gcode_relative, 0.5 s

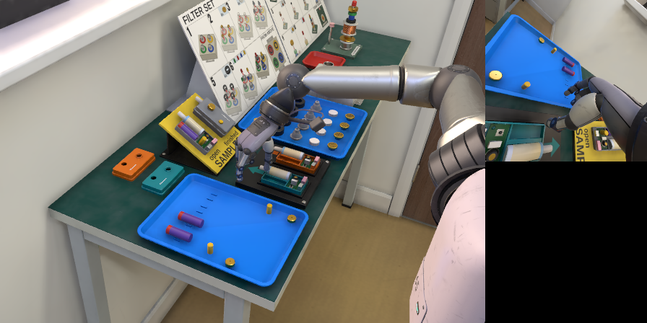R 414 -359 63, -2 -1 -100, 65 76 -2, 37, tips 13 5 105, 13 72 105, 5 37 62, -8 34 55. Base. Camera 259 443 697, 17 -78 -60, -96 -26 6

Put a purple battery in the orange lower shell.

G91 G1 X52.9 Y73.0 Z-4.6 A-0.3 B-0.3 C-34.6 S37.7
M100 (thumb) 0.0 -1.6 0.0
M100 (index) 0.0 1.0 0.0
